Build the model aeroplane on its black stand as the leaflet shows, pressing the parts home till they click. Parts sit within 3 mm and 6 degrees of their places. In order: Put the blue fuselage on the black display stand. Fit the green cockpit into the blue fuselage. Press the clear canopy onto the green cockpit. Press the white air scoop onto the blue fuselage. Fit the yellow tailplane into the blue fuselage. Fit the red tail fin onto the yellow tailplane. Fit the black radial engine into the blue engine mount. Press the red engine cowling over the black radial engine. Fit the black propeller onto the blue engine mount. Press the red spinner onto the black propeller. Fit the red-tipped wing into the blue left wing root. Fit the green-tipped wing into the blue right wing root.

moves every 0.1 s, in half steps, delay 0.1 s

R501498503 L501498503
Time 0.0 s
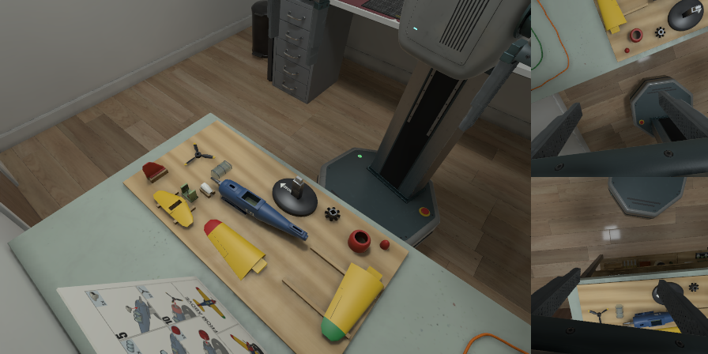C552 R517592414500600500557500418128e488538493 L594584327500600500443500582128e673530301

B503498502
B510491507
B519482513
B529473520
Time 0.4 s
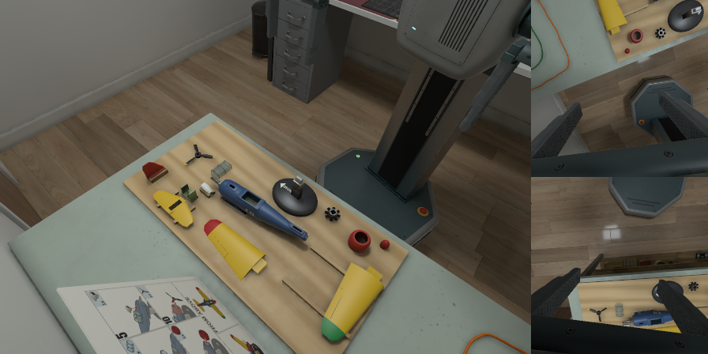C552 R516592413499600500558500419128e486538492 L593584327499600501442499581128e672530301

B537466525
B544461529
B547458532
B549456534
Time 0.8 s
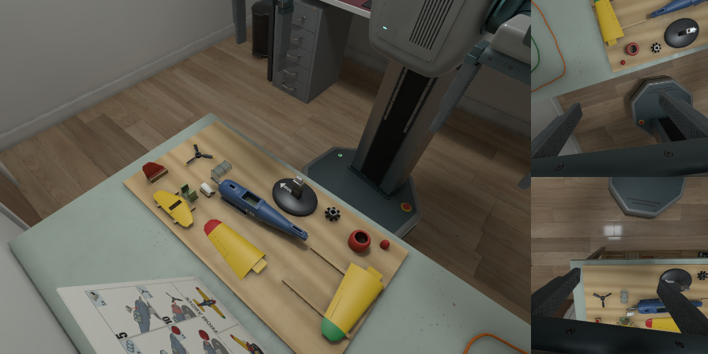C552 R497593407500600500564500423128e465538484 L580584327500600500436500577128e663530306

B549457533
B547459531
B541463528
B534469524
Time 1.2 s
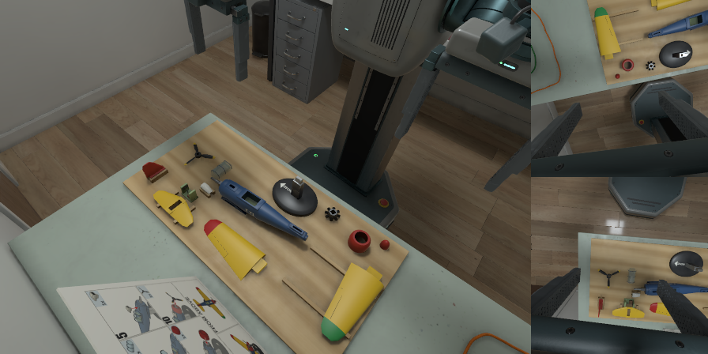C552 R476593396500600500571500429128e437537470 L567584324500600500429500570128e651530312

B526477518
B516485511
hold
hold
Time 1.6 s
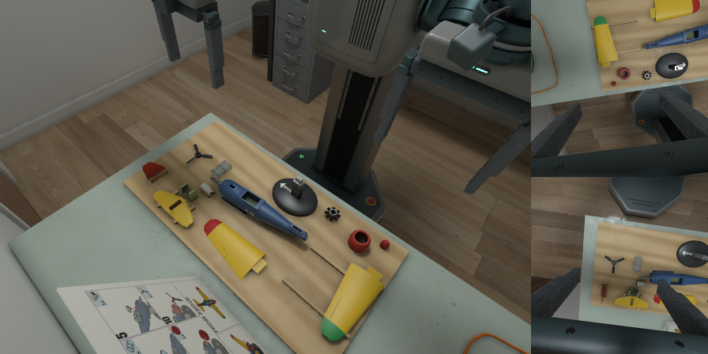C552 R466593390500600500574500433128e421537461 L560584323500600500426500567128e645530314

hold
hold
hold
hold
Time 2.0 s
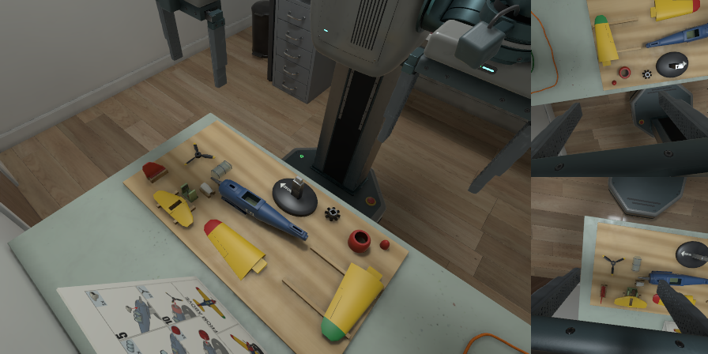C552 R467592390500600500574500433128e421537461 L561584323500600500426499567128e644530315

hold
hold
hold
hold
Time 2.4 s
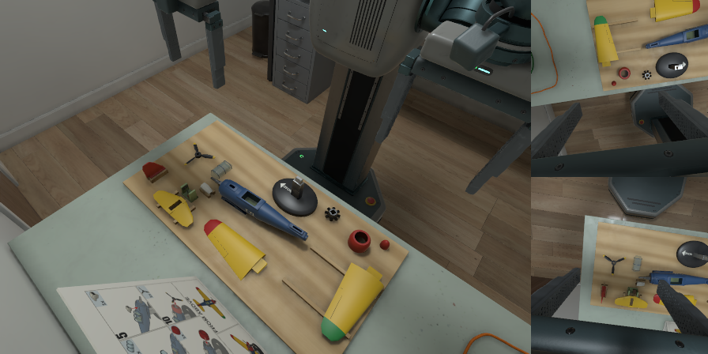C552 R467592390500600500574500433128e421538460 L561584323500600500426500567128e644530314

hold
E503500
E519501
E542502
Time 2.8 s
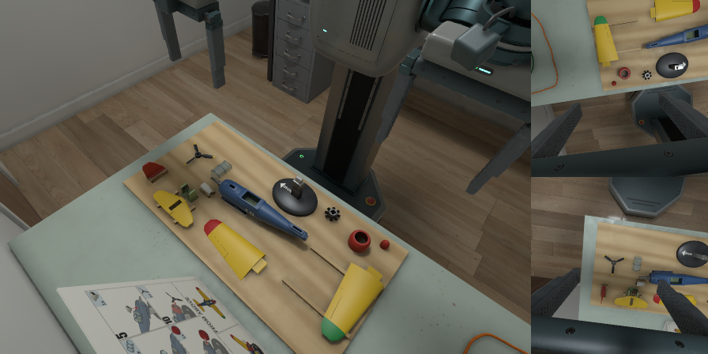C552 R467592390500600500574500433128e421538460 L561584323500600500426500567128e644530315

E559502
E556502
hold
hold
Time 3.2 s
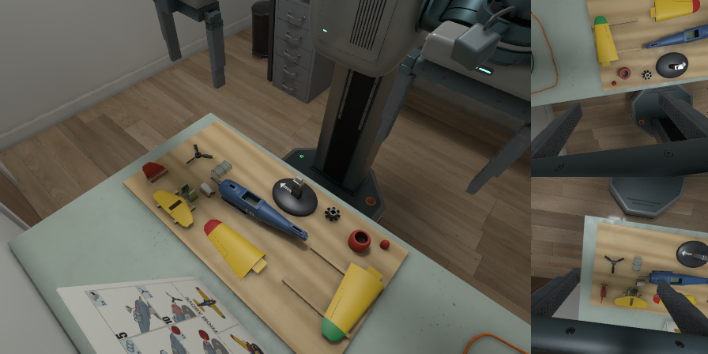C552 R467592390500600500574500433128e421538460 L561584323500600500426500567128e644530315

hold
hold
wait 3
R505506497500508500460 L508498497500500500460
R510516486500516500460 L515498490500500500460
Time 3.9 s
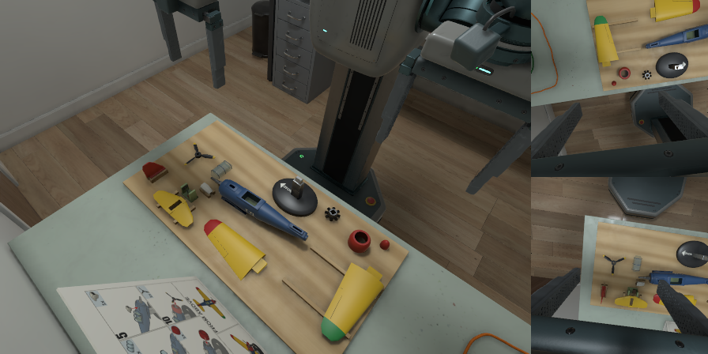C552 R467592390500600500574500433128e421538460 L561584323500600500426500567128e644530315

R522536467500534500460 L528498477500500500460
R532556451500552500478 L539498468500500500462
R542574432500568500500 L539498468
R550586423500580500500 L534498471
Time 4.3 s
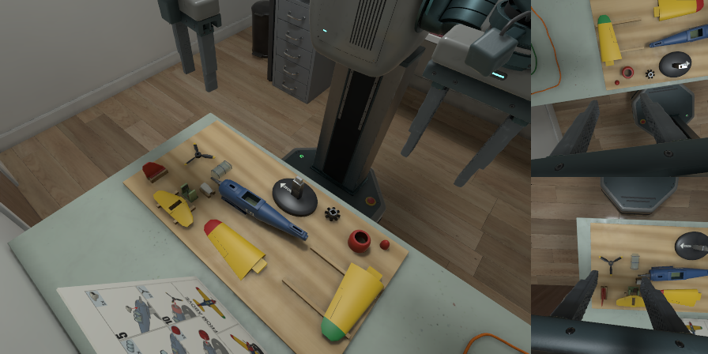C552 R469597386500600500564500423065e422539456 L564584320500600501426499567055e647532315

R553592416498586501500e533528407 L521498484
R554596415498588501500e540530403
R554596415498590501500
R554596415498590501500
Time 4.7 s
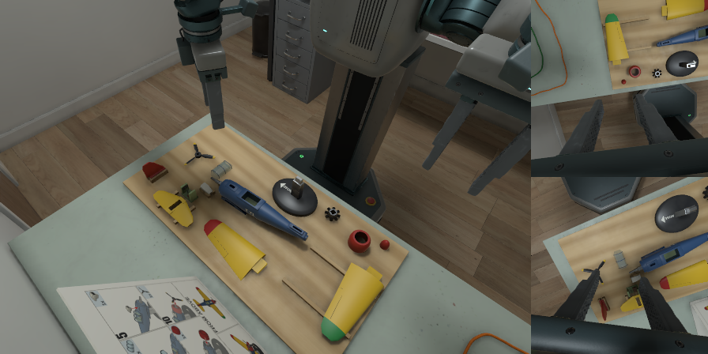C552 R477610374500600501525501403066e427543442 L568584316500600501426499567054e651535316

R554596415497590499500
R553596413497588499500
R551590417497584499500
R547582425498576501500
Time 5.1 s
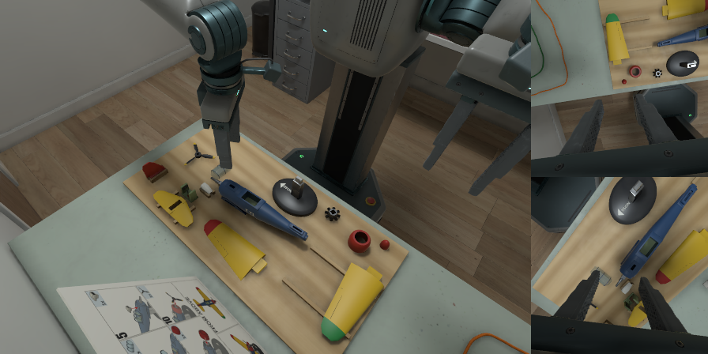C552 R485626360500600501478501403066e434549427 L568584316500600501426500567054e651535316

R539564442497560502500
R526546459497544502500
R516526477497526499500
hold
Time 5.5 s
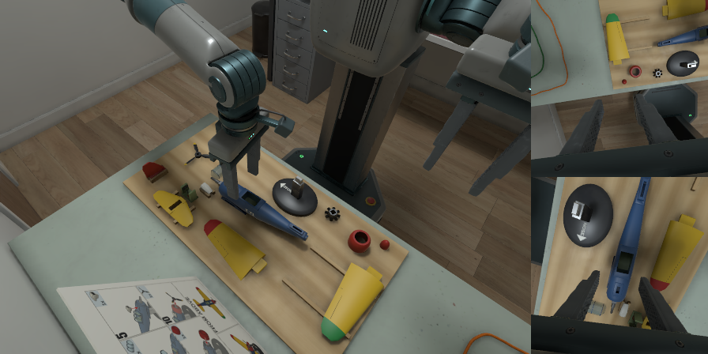C552 R492637350500600501445501417066e442556417 L568584316500600501426500567054e651535316

hold
hold
hold
hold
hold
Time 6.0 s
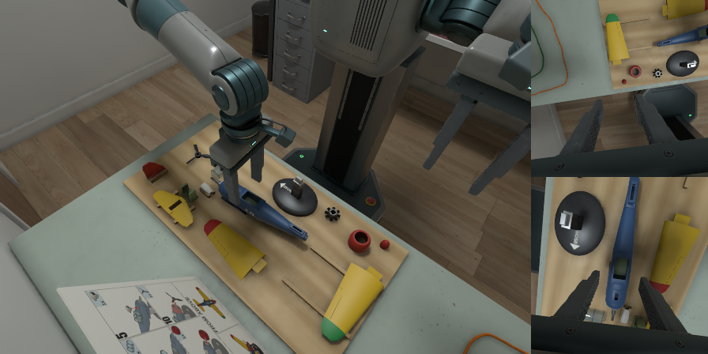C552 R493639348500600500440500420066e443557416 L568584316500600501426500567054e651535316

R499496506 L500496504
L499496506
hold
L499496506
hold
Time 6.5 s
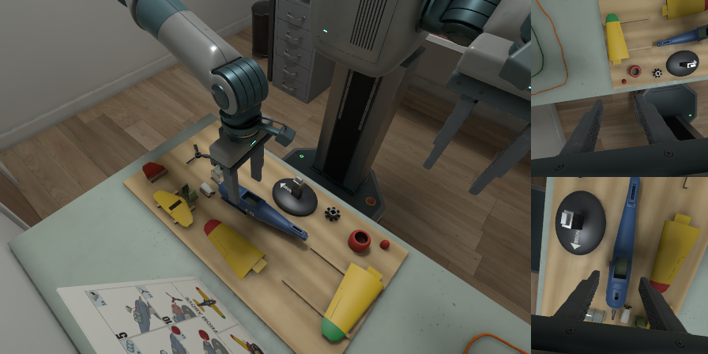C552 R493638348500600500440500420066e442557416 L568584316500600501426500567054e651535316

hold
R499506503
R499516503
R499532503
R501546502
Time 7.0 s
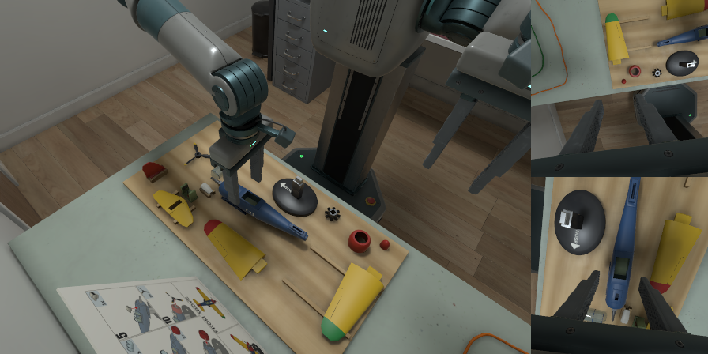C552 R492640348500600500440500420066e442557416 L568583316500600501426500567054e651535316

R501552502498500501500
R499550503
R499538503
R499526503
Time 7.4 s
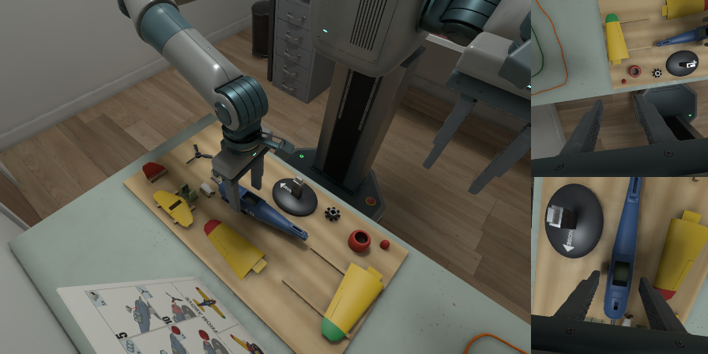C552 R493647348500600500440500420066e442562415 L568583316500600501426500567054e651535316

R499514503
hold
hold
hold
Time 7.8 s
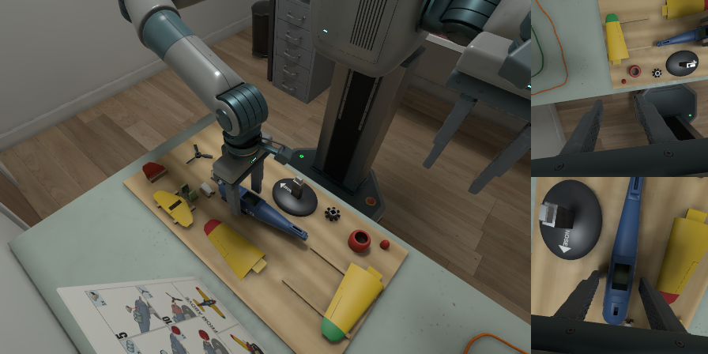C552 R493650348500600500440500420066e443564415 L568583316500600501426500567054e651535316

R499498503500500500460
R501498502500500500460
R501498502500500500460
R502498503500500500460
R499498503500500500490
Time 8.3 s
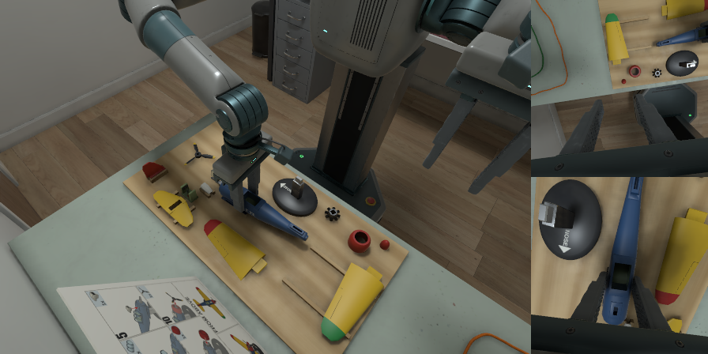C552 R493650348500600500440500420041e443564415 L568583316500600501426500567054e651535316

R499498503500500500490
R499498503500500500490
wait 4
R499492503
R499482503e502488499
R504464502e503476498
R512444500500502500500e507466496
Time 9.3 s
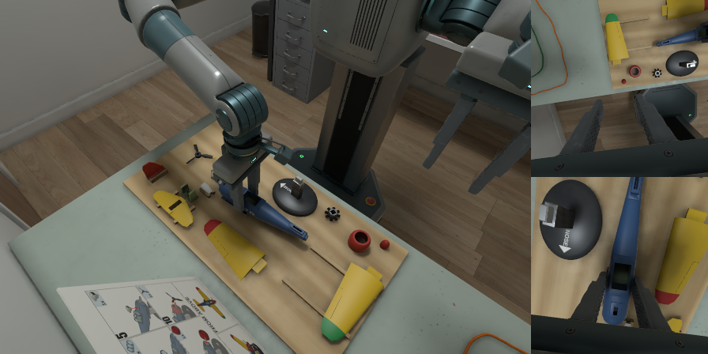C552 R492650348500600500440500420041e443564415 L568583316500600501426500567054e651535316

R538422492500508500500e525454479
R566408484500512500500e542446466
R591400475500516500500
R600404474500518500500
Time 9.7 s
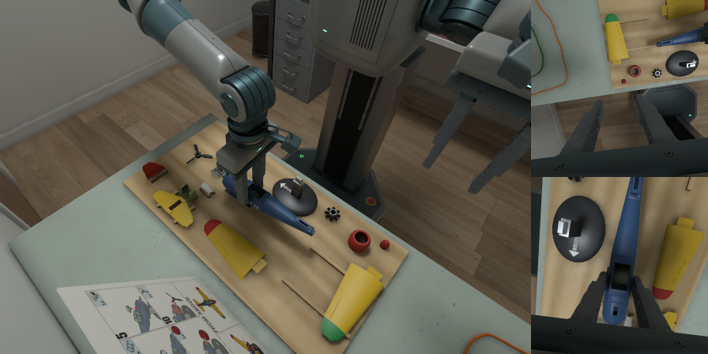C552 R497640347500600500438500422041e445557413 L568583316500600501426500567054e651535316

R587420477500516500500
R564442485500512500500
R539466494
R518482498
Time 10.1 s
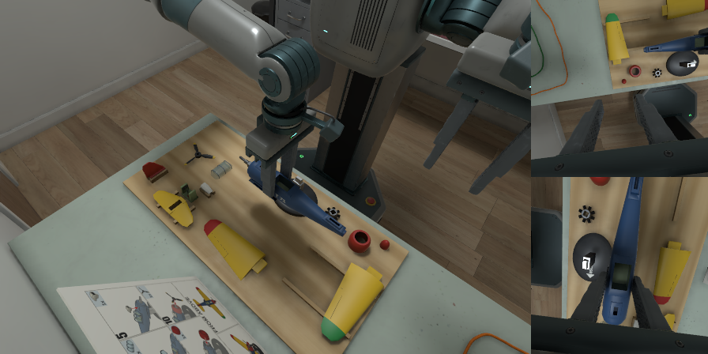C552 R510627343499600500431500427041e454549406 L568583316500600501426499567054e651535316

hold
hold
hold
hold
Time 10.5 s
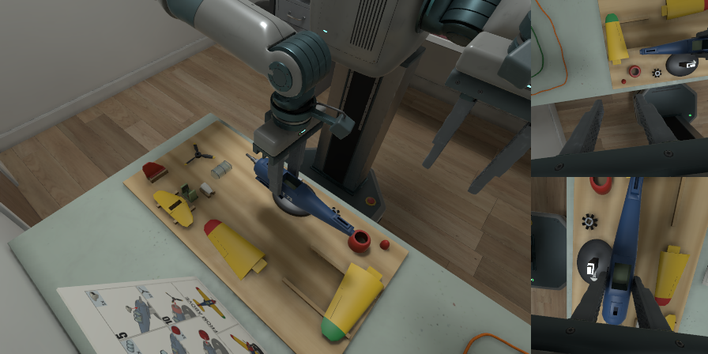C552 R513625342500600500431500428041e456548405 L568583316500600501426500567054e651535316

R504498507
R509500513
R521502525
R531504537
R542506547
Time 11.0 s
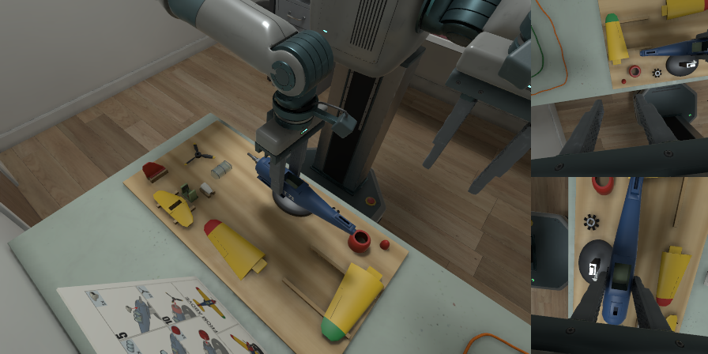C552 R514625344500600500431500428041e456548405 L568583316500600501426500567054e651535316

R545508552
R542510547
R534510538
R521510525500500500500
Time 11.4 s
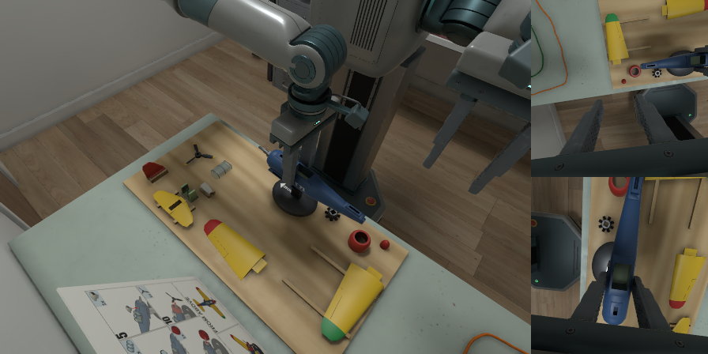C552 R520627350499600500431499428041e456547405 L568583316500600501426499567054e651535316

R511510514
R504508507
R500508504
R500506504
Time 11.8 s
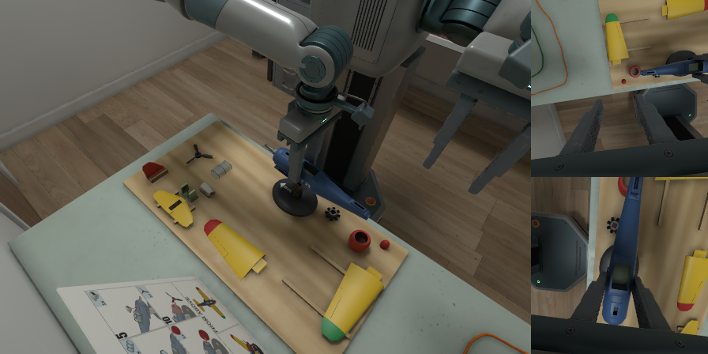C552 R523629353499600500431500428041e457548405 L568583316500600501426499567054e651535316

R499506503
R499506503
hold
R499504503
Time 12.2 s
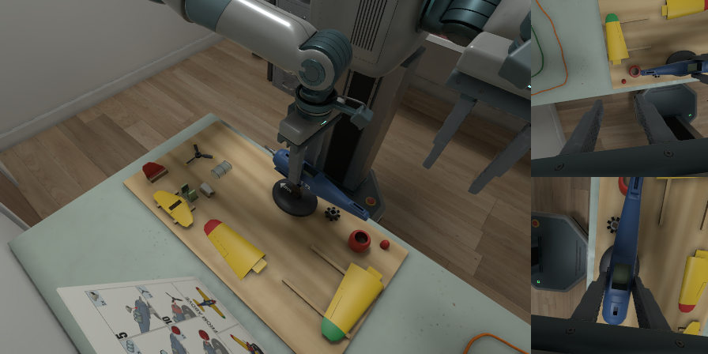C552 R523630353499600500431500428041e457549404 L568583316500600501426500567054e651535316

hold
hold
hold
R500502504
R500504504
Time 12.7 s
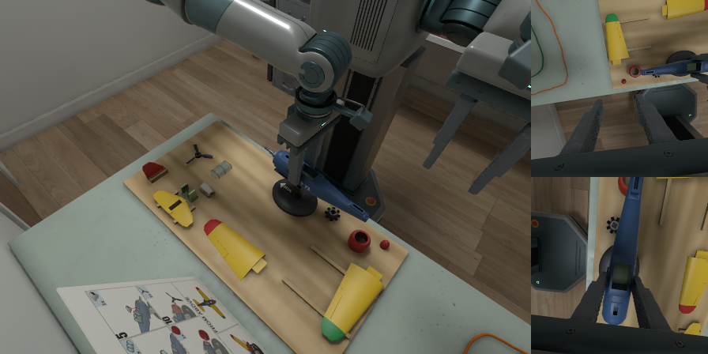C552 R523631353499600500431500428041e457549404 L568583316500600501426499567054e651535316

R500508504
R500510504
R500514504
R500516504
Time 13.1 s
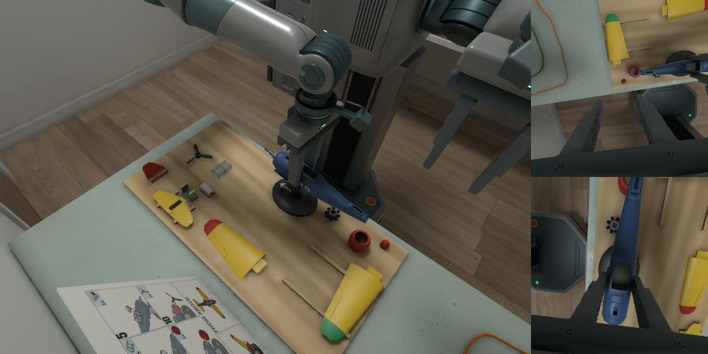C552 R523632353499600500431499428041e457550404 L568583316500600501426499567054e651535316

R500518504
R500524504
hold
R500522504
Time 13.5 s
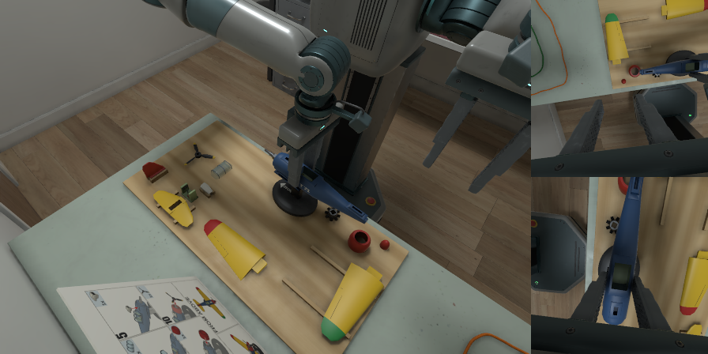C552 R523633353499600500431499428041e457551404 L568583317500600500426500567054e651535315

R500514504
R500506504
R500498504
R500492504
R500490504
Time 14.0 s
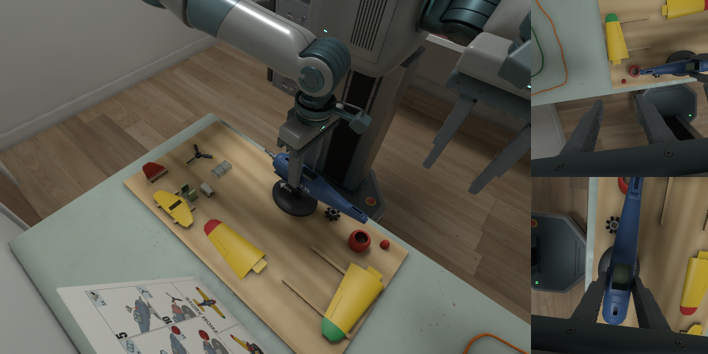C552 R523633353499600500431499428041e457551404 L568584316500600501426500567054e651535315

hold
hold
hold
hold
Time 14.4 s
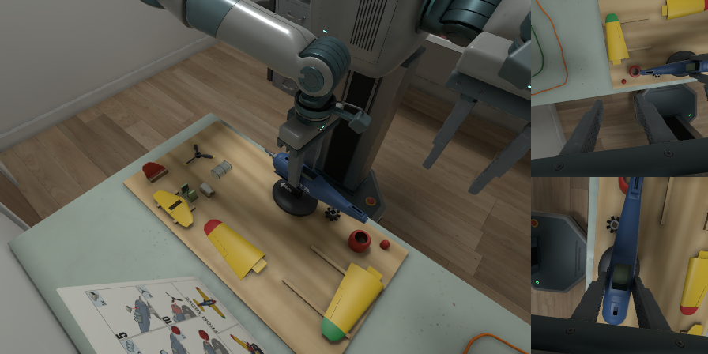C552 R523633353499600500431500428041e457551404 L568583316500600501426500567054e651535316

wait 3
R499484503
R494476502
R478474495
R460476486500498500500
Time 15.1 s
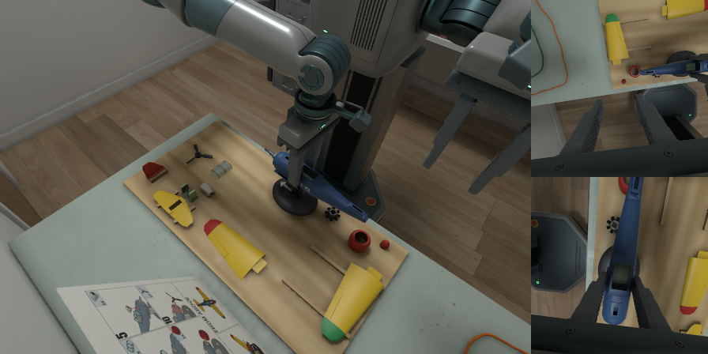C552 R523632353500600500431500428041e457550404 L568583316500600501426500567054e651535316

R440482477500496500500
R427482471
R424488471498496501500
R428492473498496501500e479504516
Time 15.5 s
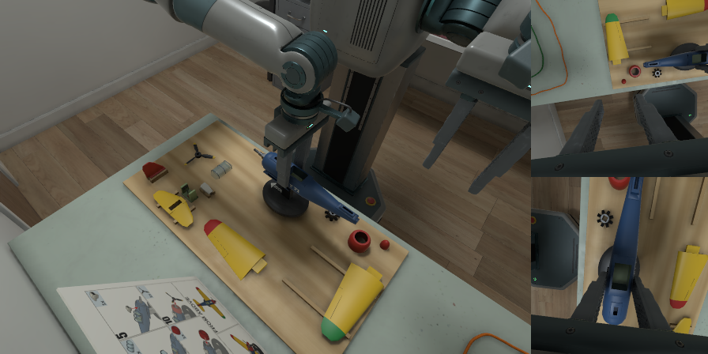C552 R515629350500600500432500427041e454550407 L568583316500600501426499567054e651535316

R439498480e483504514
R451504484e490508507
R467508490500498500500e493510504
R482512495e499514498
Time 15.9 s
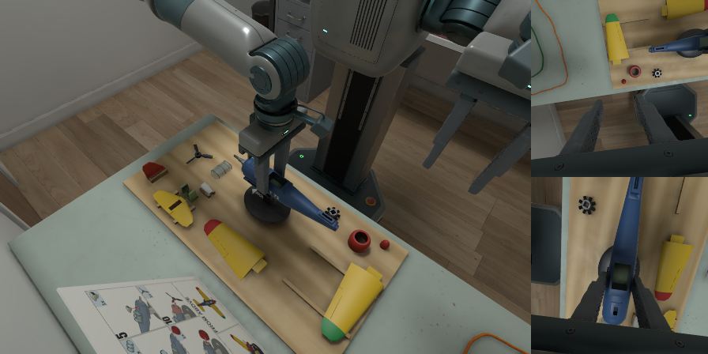C552 R506629346499600500433500426041e450550410 L568583316500600501426500567054e651535316

R493510500e501512497
R499506503e502508496
R499500503e502506496
Re504504495
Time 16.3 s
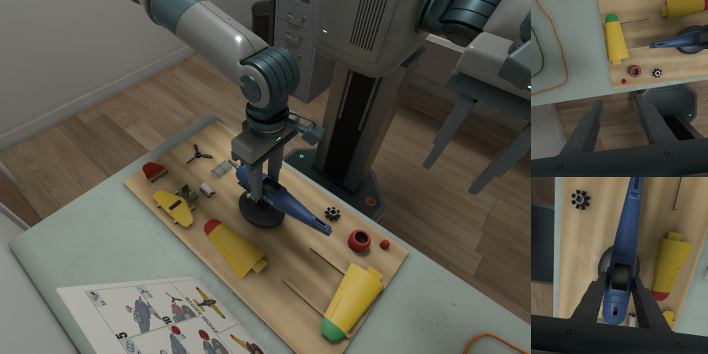C552 R503632345500600500434500425041e449552410 L568583316500600501426499567054e651535316

hold
hold
R500498504500500500525
hold
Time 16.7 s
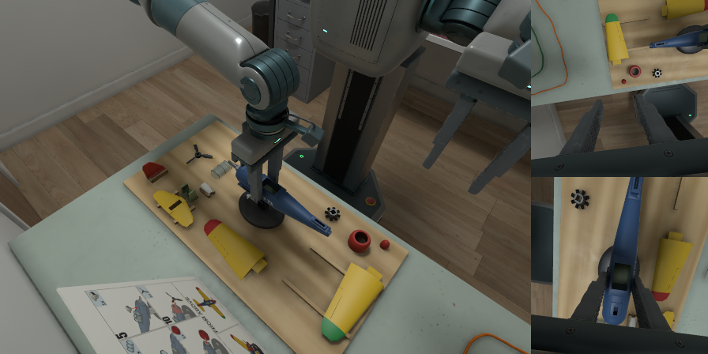C552 R503633345499600500434500425041e449553410 L568583316500600501426500567054e651535316

hold
hold
hold
R499492503
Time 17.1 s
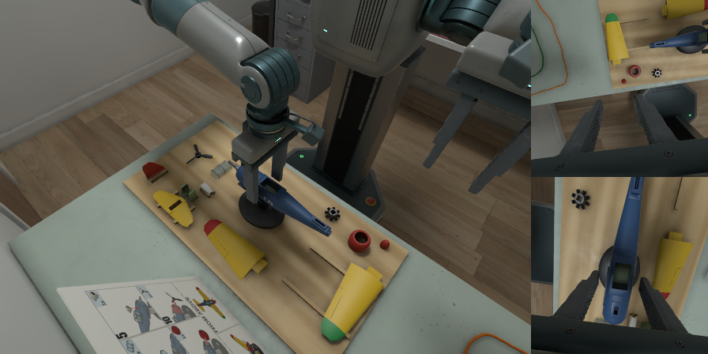C552 R503633345499600500434500425066e449553410 L568583316500600501426500567054e651535316

R501482502
R501462502
R497446502500496500487
R481436507500480500500
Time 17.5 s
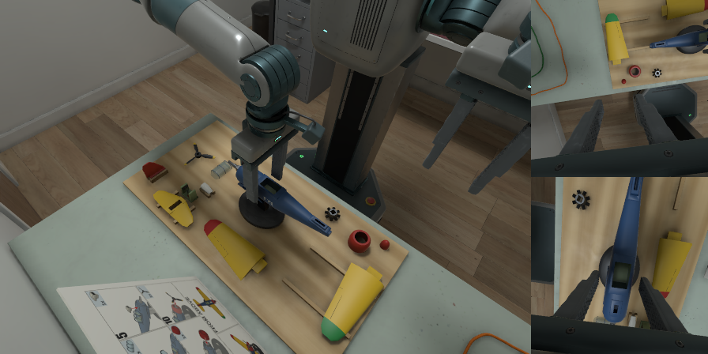C552 R503631345499600500434500425066e450552410 L568583316500600501426500567054e651535316

R458436513500460500500
R434458519500436500500
R414482522500418500500
R406510525500408500500
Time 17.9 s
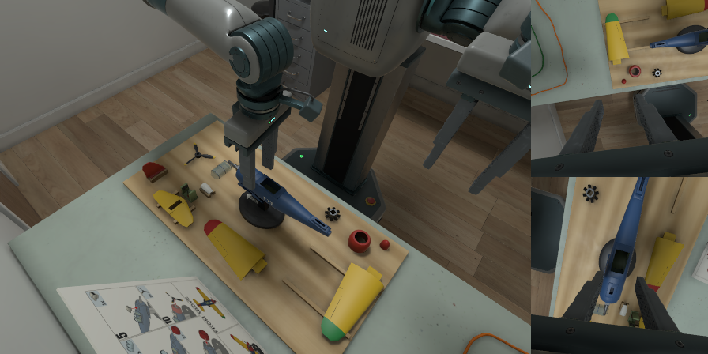C552 R498622346499600500447500415053e447547413 L568583316500600501426499567054e651535316

R402526525500402500500e449530550
R400536526500400500500
R400542526500400500500
R400546526500400500500
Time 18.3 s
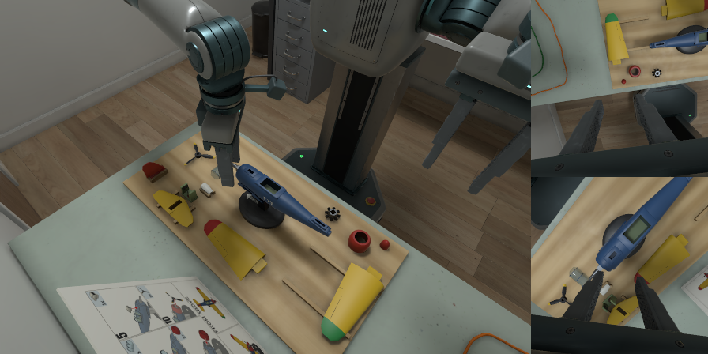C552 R484624349500600500494500400053e438551421 L568583316500600501426500567054e651535316

R400546526500400500500
R405544526500404500500
R410540523500412500500
R428532521500428500500
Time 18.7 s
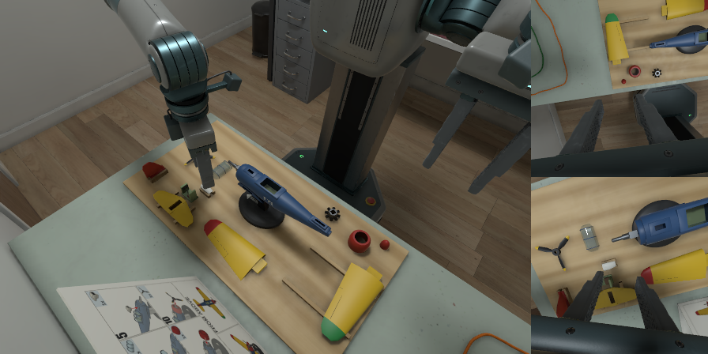C552 R468632352500600500545500411053e431558429 L568583316500600501426499567054e651535316

R448524515500448500500
R469514511498468501500
hold
hold
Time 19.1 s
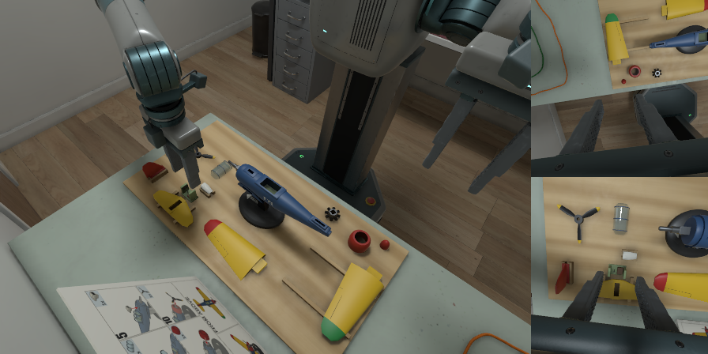C552 R459636355501600500572499430053e428562434 L568583316500600501426500567054e651535316

R499498503
hold
hold
R499506503
R499516503
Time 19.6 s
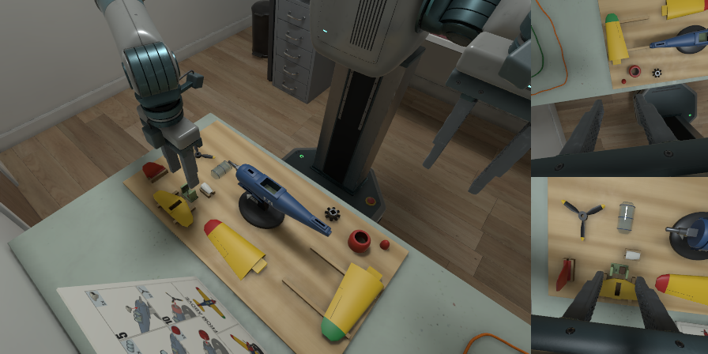C552 R458637355500600499574499432053e428562435 L568583316500600501426499567054e651535316

R499532503
R498546501501500502500
R498550501
R501550502
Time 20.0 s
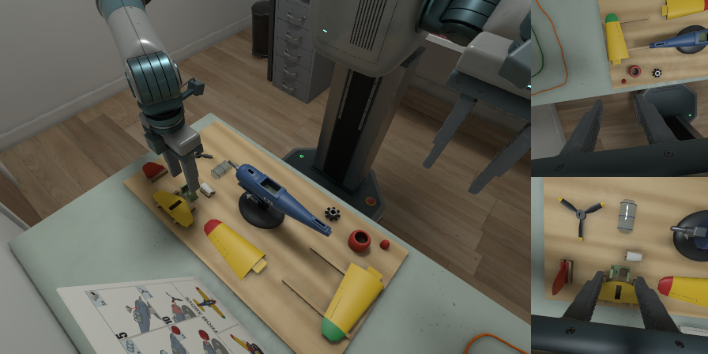C552 R458642355500600500574500432053e428564435 L568583316500600501426500567054e651535316

R501538502
R499528503
hold
hold
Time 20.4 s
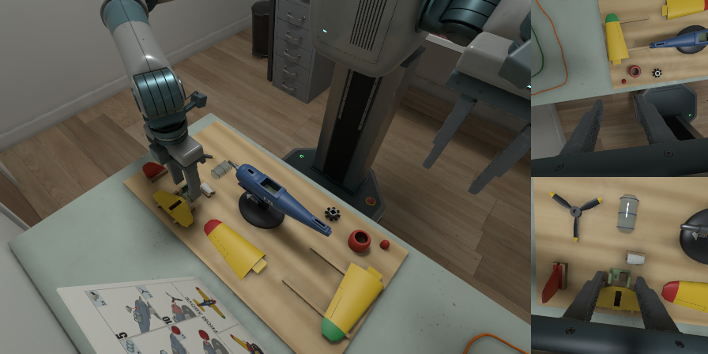C552 R458648355499600500574501432053e428568434 L568583316500600501426500567054e651535316

hold
hold
R502498503499500498460
R502498503499500498460e500496500
R501498502500500500460
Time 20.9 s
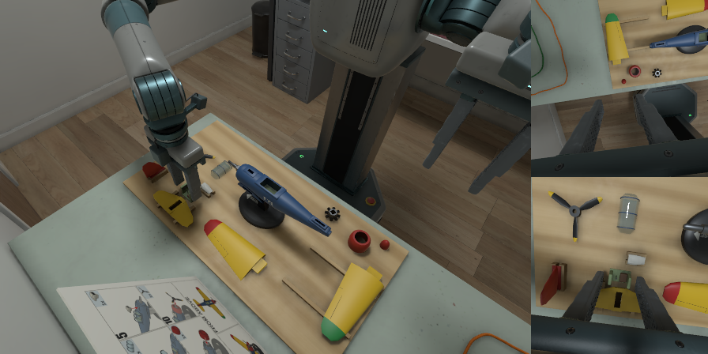C552 R458648355500600500574500432048e428569434 L568583316500600501426500567054e651535316

R499498503500500500490
R501498502500500500490
R499498503500500500490
hold
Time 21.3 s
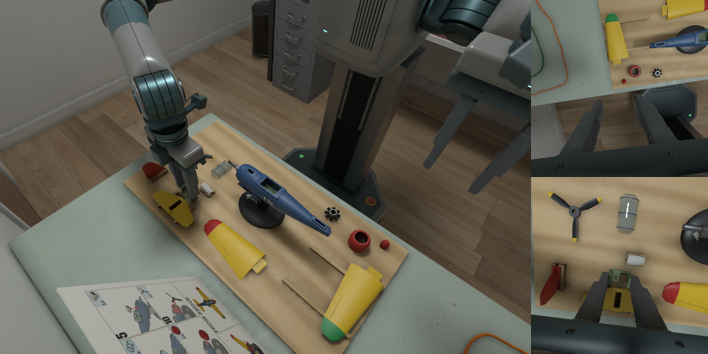C552 R458648355500600500574500432036e428568434 L568583316500600501426500567054e651535316

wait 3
R499490503
R501480502
R506460501
R513440499
R540416491
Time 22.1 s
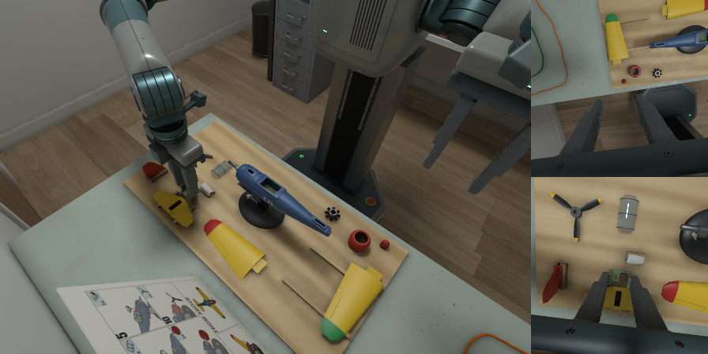C552 R458646355500600500574500432036e428566434 L568583316500600501426500567054e651535316

R568398484
R599386476
R620382472
R637394469500498500500
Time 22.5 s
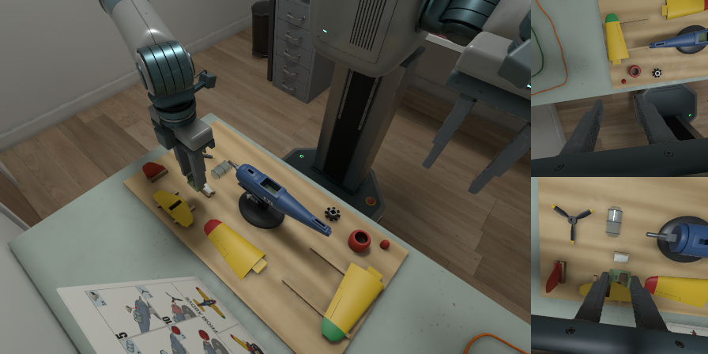C552 R466633352500600500574500432036e431559430 L568583316500600501426500567054e651535316

R649412466
R655442464e583458415
R651466464
R626486471
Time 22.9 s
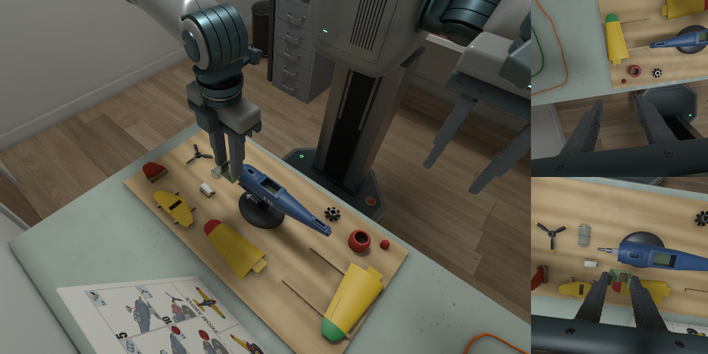C552 R488618347499600500574501433036e442550418 L568583316500600501426500567054e651535316

R593494478499498498500
R555496489
R527498497
hold
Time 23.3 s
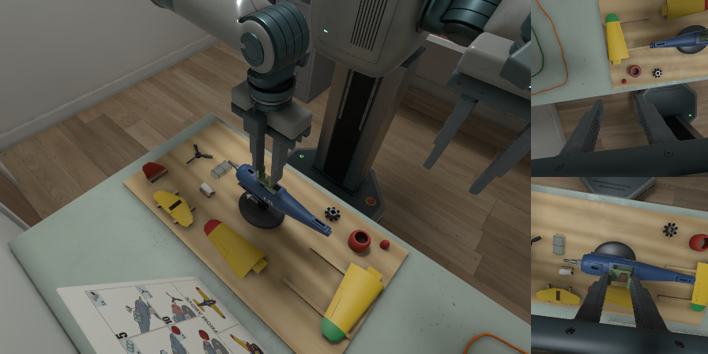C552 R505616342500600500575500433036e452548409 L568583316500600501426499567054e651535315

hold
hold
hold
R499502503499500506500
